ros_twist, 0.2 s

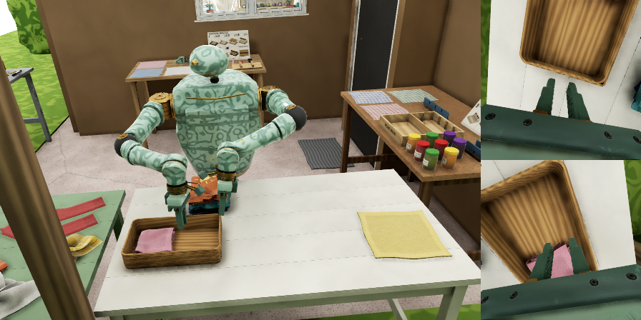R 607 -143 942, 14 0 -99, 97 -19 14, 27. L 551 -6 941, 24 -19 -95, -97 -1 -24, 21. Base. Camera 1634 33 1736, -88 3 -48, 7 100 -5

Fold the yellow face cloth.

right_twist: {linear: {x: 0.000, y: 0.000, z: 0.000}, angular: {x: 0.00, y: 0.00, z: 0.00}}
right_gripper: {position: 0.027}
left_twist: {linear: {x: 0.000, y: 0.000, z: 0.000}, angular: {x: 0.00, y: 0.00, z: 0.00}}
left_gripper: {position: 0.021}
cmd_vel: {linear: {x: -0.019, y: 0.167}, angular: {z: 0.00}}
